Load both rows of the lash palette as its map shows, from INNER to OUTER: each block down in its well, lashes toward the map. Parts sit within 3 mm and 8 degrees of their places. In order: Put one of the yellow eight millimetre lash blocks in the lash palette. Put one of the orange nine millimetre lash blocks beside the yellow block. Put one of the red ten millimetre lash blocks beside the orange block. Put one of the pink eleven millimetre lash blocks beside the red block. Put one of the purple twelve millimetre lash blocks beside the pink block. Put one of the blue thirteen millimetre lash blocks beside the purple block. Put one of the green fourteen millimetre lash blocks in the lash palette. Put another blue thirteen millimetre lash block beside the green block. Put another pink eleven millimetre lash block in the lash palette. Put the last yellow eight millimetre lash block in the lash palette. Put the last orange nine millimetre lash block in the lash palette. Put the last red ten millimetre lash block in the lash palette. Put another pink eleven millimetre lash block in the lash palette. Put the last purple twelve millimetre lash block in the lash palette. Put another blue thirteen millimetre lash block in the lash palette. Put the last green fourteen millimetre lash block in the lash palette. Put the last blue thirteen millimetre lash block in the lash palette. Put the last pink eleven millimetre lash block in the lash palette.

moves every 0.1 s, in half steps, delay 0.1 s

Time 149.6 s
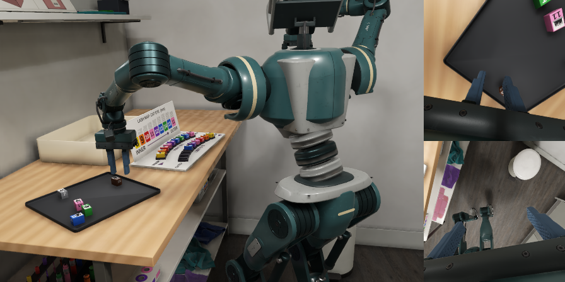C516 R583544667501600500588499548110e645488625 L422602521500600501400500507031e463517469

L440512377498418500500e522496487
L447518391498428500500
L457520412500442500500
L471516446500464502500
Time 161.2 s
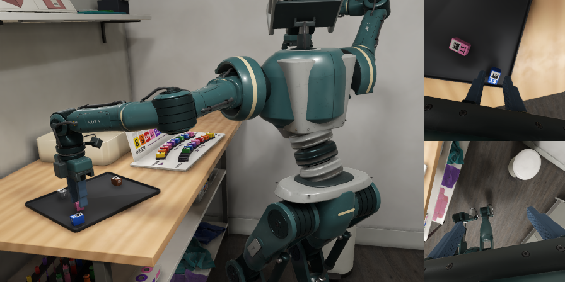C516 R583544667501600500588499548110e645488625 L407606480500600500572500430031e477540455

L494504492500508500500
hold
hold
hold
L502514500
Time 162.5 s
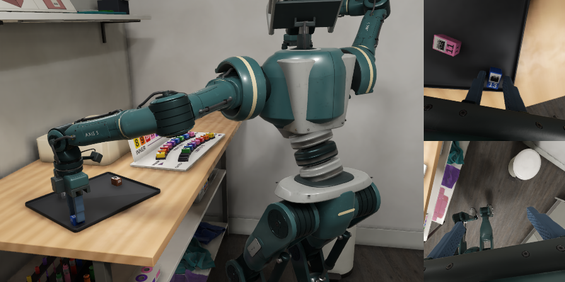C516 R583544667501600500588499548110e645488625 L406615478500600500568500426031e476542456

hold
hold
hold
hold
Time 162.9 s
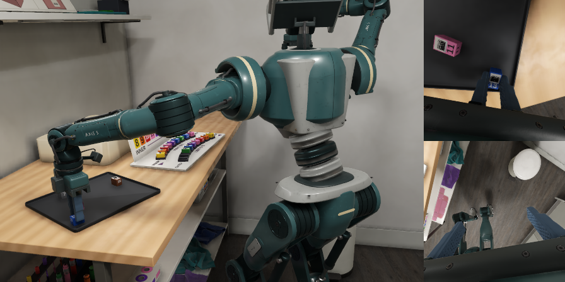C516 R583544667501600500588499548110e645488625 L406615478500600500568500426019e476542456

L500500500500500500496
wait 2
L500496498
L500488498
L500470500
L501456502500498500500
L507452514500490500500
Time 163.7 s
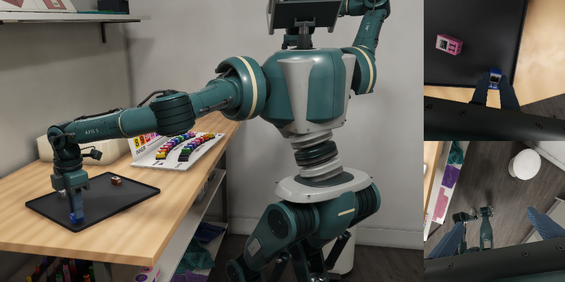C516 R583544667501600500588499548110e645488625 L406612478500600500568500426019e476541455

L517456531500480500500e509492496
L533470563498460500500e509496496
L545484590499440498500e502498499
L554494611500426498500e491496504
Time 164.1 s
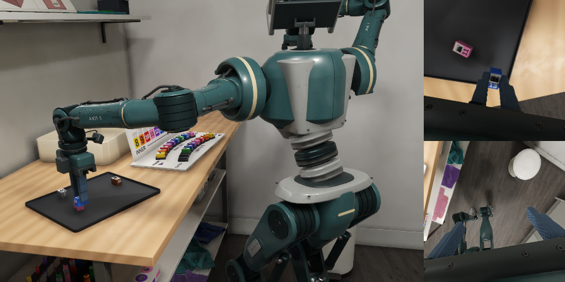C516 R583544667501600500588499548110e645489625 L410603485499600500579500438019e478539455

L560500623500418500500e479498510
L563502626500416500500e465500519
L562500623502416499500e458504523
L560500621502416499500e445502534
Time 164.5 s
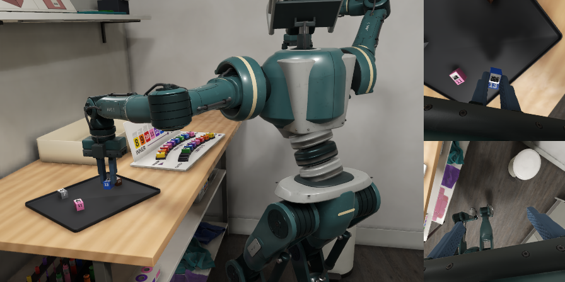C516 R583544667501600500588499548110e645488625 L422602510499600499599501490019e474539457

L560500621500416498500e432506546
L560500623500418500500e423508558
L560500623500418500500e418510571
L560502621502416500500
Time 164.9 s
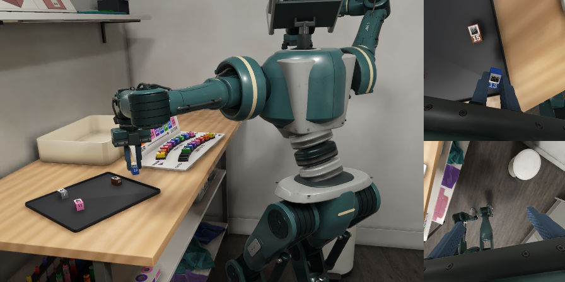C516 R583544667501600500588499548110e645488625 L435602536499600499588501548019e460540466

L560500621502416500500
L560500623500418500500
L561500625500418498500
L561504627502430499500
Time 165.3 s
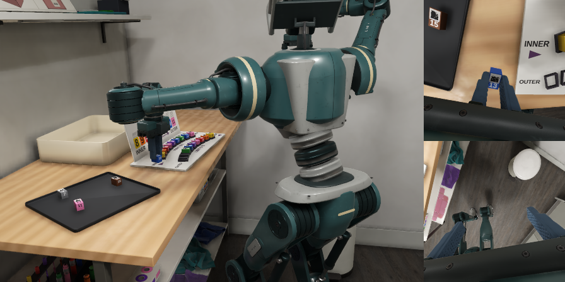C516 R583544667501600500588499548110e645488625 L448603562499600499546501589019e443542488

L561508625502448500500e459508651
L558512614502466500500e476504640
L547514597
L534514567502494500500
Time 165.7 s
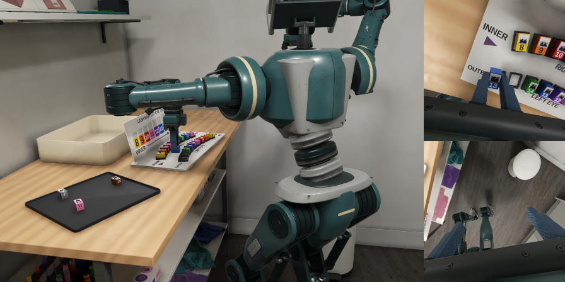C516 R583544667501600500588499548110e645488625 L461604588500600499508501600019e434544519

L518510539
L507504516
hold
L500500500
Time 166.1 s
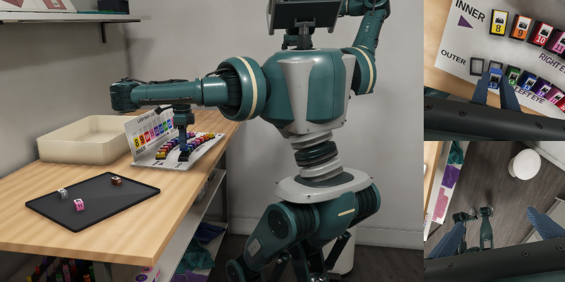C516 R583544667501600500588499548110e645488625 L466606598499600500506500600019e434545530

L500500500
hold
L500504500
L498512500500502500500
L498520500
L500522500
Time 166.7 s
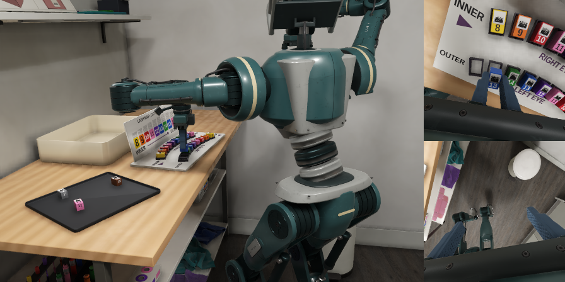C516 R583544667501600500588499548110e645489625 L466607598499600500506500600019e434545531

L500522500
L500518500
L500514500
L500512500
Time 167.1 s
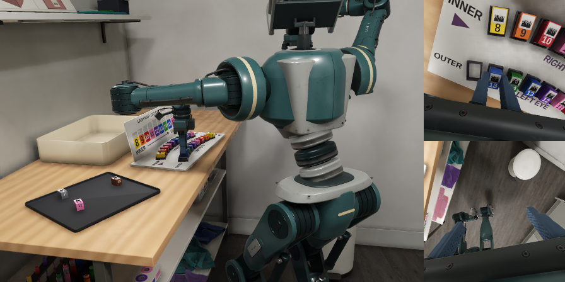C516 R583544667501600500588499548110e645489625 L466612598499600500507500600019e434547531

hold
hold
L500502500500500500510
L500502500500500500506
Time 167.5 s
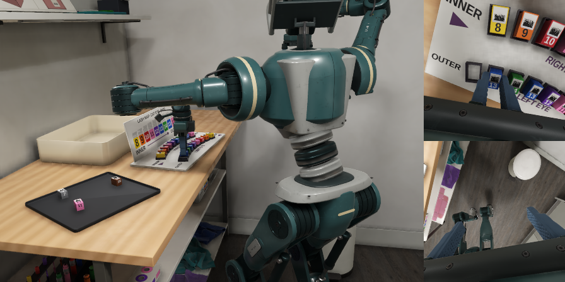C516 R583544667501600500588499548110e645488625 L466613598499600500507500600019e434547531

hold
hold
hold
L500496500
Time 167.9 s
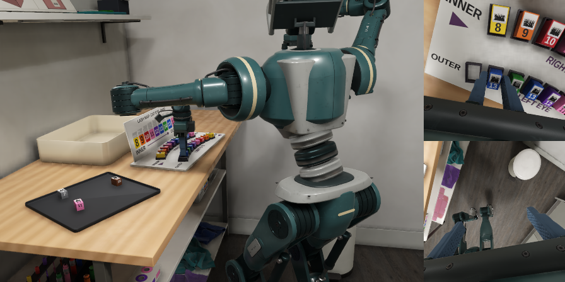C516 R583544667501600500588499548110e645489625 L466613598499600500507500600025e434548531

L500490500
L499478498
L499464498
L489456485
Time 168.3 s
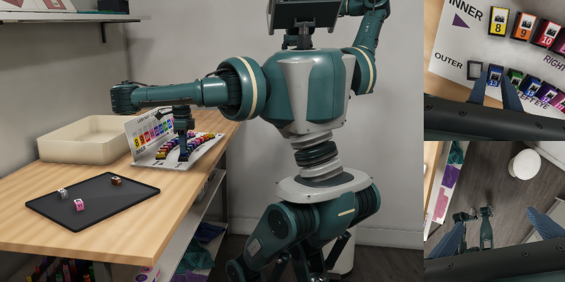C516 R583544667501600500588499548110e645489625 L465610597499600500507500600025e434547530

L479456466500500500506
L461468438
L442484415
L429496397498504500500
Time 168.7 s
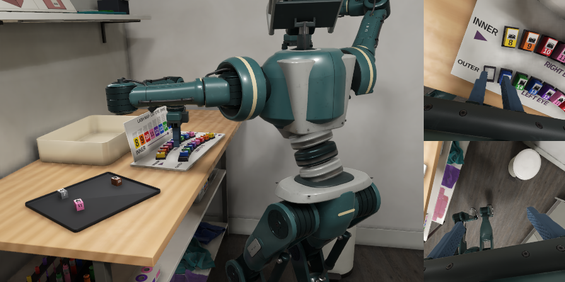C516 R583544667501600500588499548110e645489625 L459602588499600500506500600025e433544521

L427500391498512500500
L425500388500520500500
L426500386500528500500
L424500386500536500500
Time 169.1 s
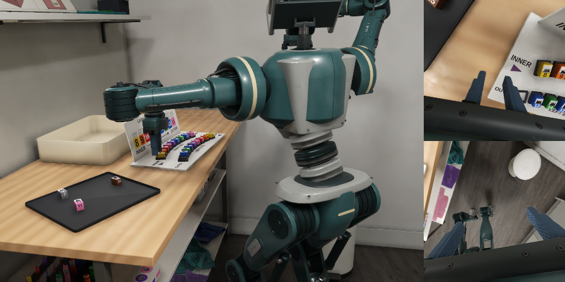C516 R583544667501600500588499548110e645489625 L443602565500600500517500599031e440542493

Re502500500 L423500388498542500500e562496410
L423500388498542500500e561500424
L425500388500542500500e558500437
L424500386500544500500e553496449
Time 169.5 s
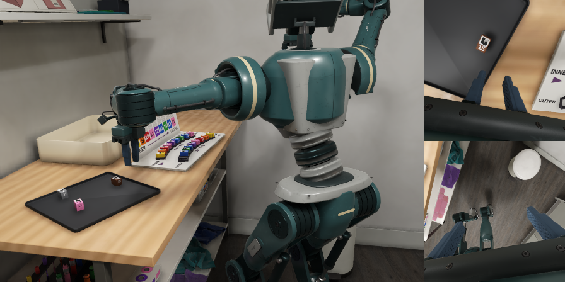C516 R583544667501600500588499548110e645488625 L427602541500600500544500590031e453541473

L423500388500544502500e544498461
L423504390500542502500e533498473
L425512390500542502500e523500483
L431518400500540502500e512500491
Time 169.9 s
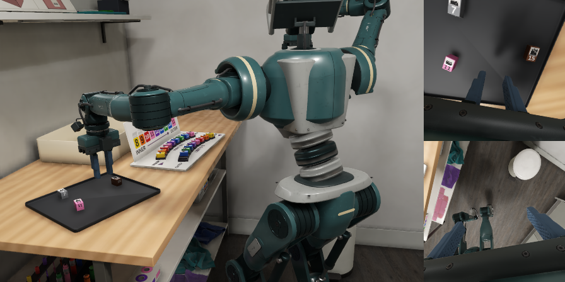C516 R583544667501600500588499548110e645488625 L411602517500600500569500572031e463540464

L442524415500534502500e503504497
L458520441498524501500
L475514467498514501500
L489506487
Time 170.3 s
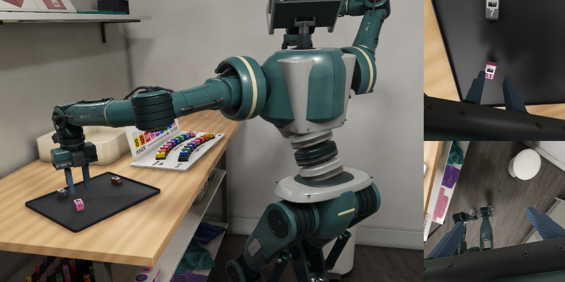C516 R583544667501600500588499548110e645488625 L400607501500600500583500556031e465541463

L497502497500502500500
hold
hold
hold
hold
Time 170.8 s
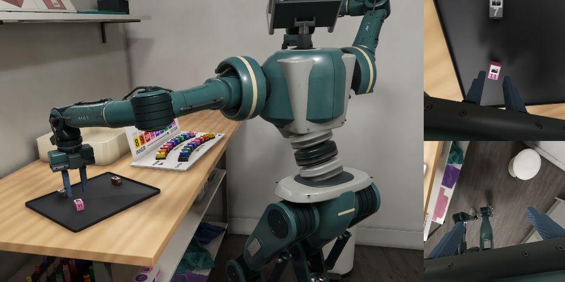C516 R583544667501600500588499548110e645488625 L400607500500600500584500555031e464541463

L500514502
L500530502
L500534500
L500528500
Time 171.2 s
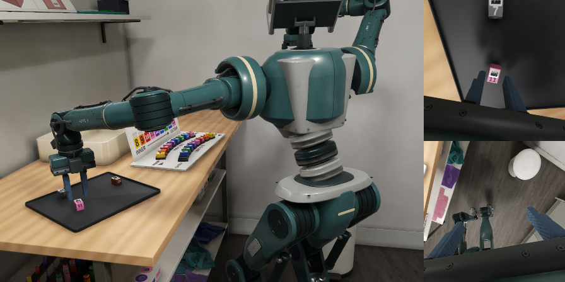C516 R583544667501600500588499548110e645488625 L400611500500600500584500555031e463541463

L500520500
L500514500
hold
L500502500
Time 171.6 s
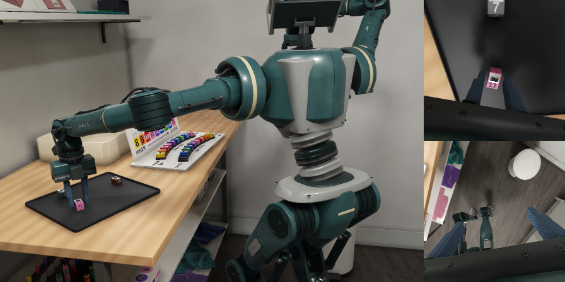C516 R583544667501600500588499548110e645488625 L400615500500600500584500555031e463541464

L500500500500500500485
hold
hold
hold
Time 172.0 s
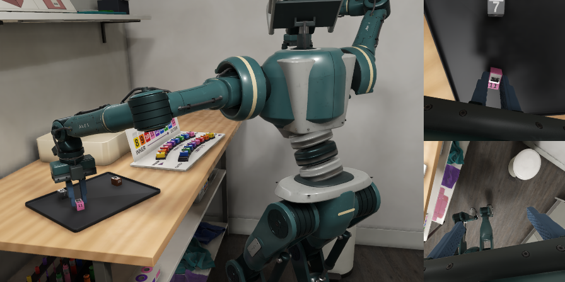C516 R583544667501600500588499548110e645488625 L400615500500600500584500555020e463541464

hold
L500500500500500500496
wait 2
L500496500
L500488500
L500470500
L501456502500498500500
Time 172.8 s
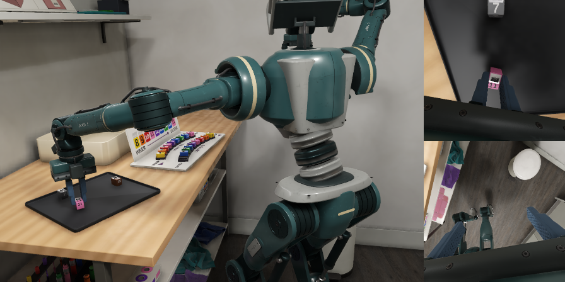C516 R583544667501600500588499548110e645488625 L400613500500600500584500555019e463541464

L509450512500494500500
L521454525500488500500
L540468550500476500500e508504494
L557484575500466500500
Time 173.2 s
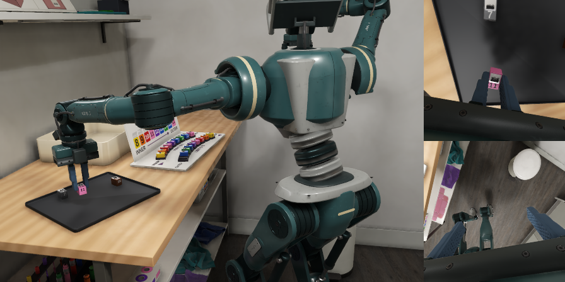C516 R583544667501600500588499548110e645488625 L403603504499600500580501560019e465540463

L569496594498458500500
L576500604500454498500
L580500607500452498500e473504520
L580500607500452498500e462508532
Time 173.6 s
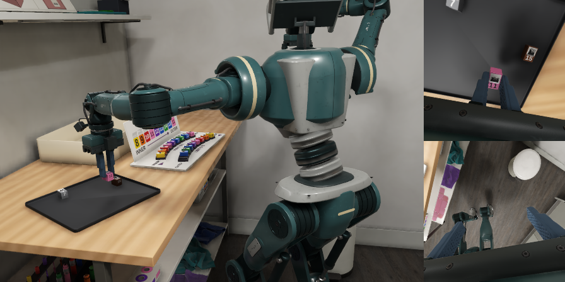C516 R583544667501600500588499548110e645488625 L417602524499600499558501581019e463540464

L580502607500452500500e454506541
L580502607500452500500e447504553
L580500607502450500500
L578500606502452499500
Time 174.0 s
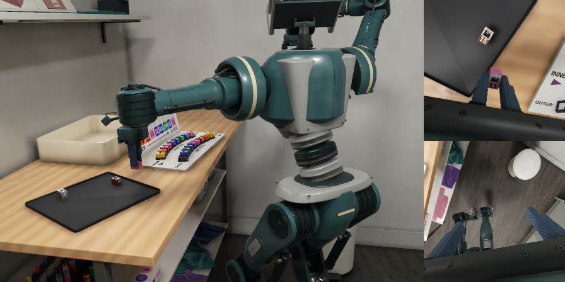C516 R583544667501600500588499548110e645489625 L435603547499600499527501596019e454541473

L578500604500460498500
L578502606500468500500
L578506606500478500500
L575510602e456508627
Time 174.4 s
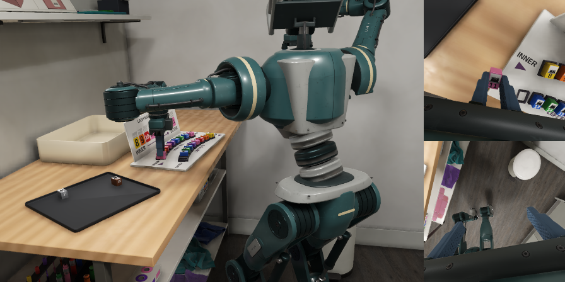C516 R583544667501600500588499548110e645489625 L451603569499600499501501600019e440542493

L566512589502496499500e472504613
L553514572502498500500
L534512547
L517508524
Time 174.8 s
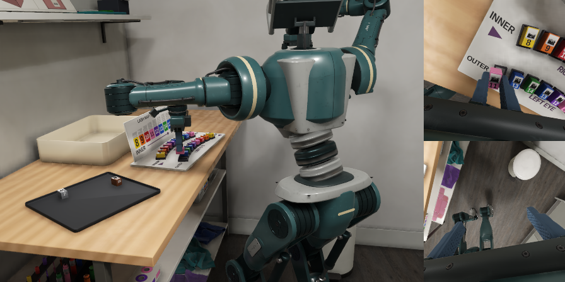C516 R583544667501600500588499548110e645488625 L465606587499600499498501600019e434544517

L506502508
hold
hold
hold
L498508500
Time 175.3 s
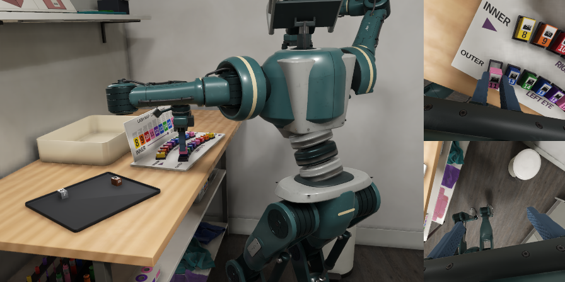C516 R583544667501600500588499548110e645488625 L466606589500600500497500600019e433544521

L498516500
L498522500
L498522500
L500520500
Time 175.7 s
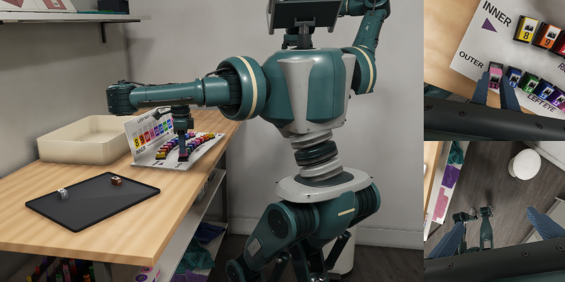C516 R583544667501600500588499548110e645488625 L466609588499600500497500600019e433545522

L500516500
L500512500
L500508500
L500506500
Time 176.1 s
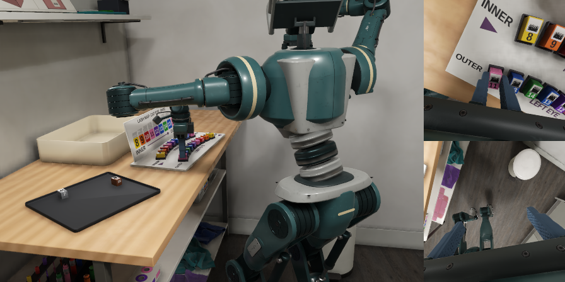C516 R583544667501600500588499548110e645488625 L465613588499600500497500600019e434547522

hold
hold
L500500500500500500510
L500500500500500500506
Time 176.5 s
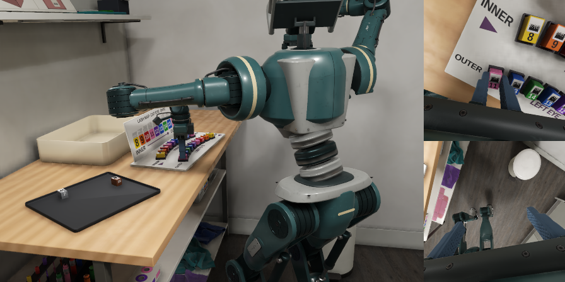C516 R583544667501600500588499548110e645488625 L465613588500600500497500600020e434547522

hold
hold
L500498500
L500492500
L502476500
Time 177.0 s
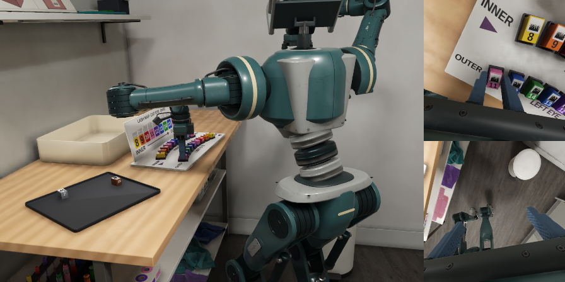C516 R583544667501600500588499548110e645488625 L465613588500600500497500600025e434547522

L504458501
L511444505
L524438510
L545436519500500500540e498476543
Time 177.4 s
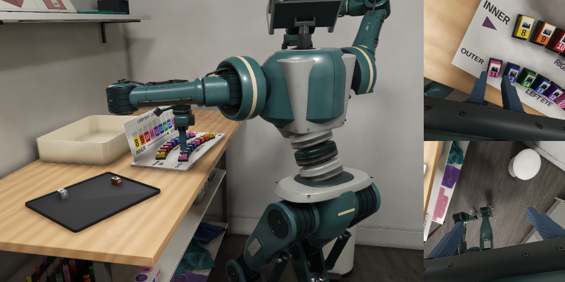C516 R583544667501600500588499548110e645488625 L467604589500600500497500600025e433545522

Re500500500 L564436525500500500540e502472564
L573444529500500500540
L577458532
L573472529
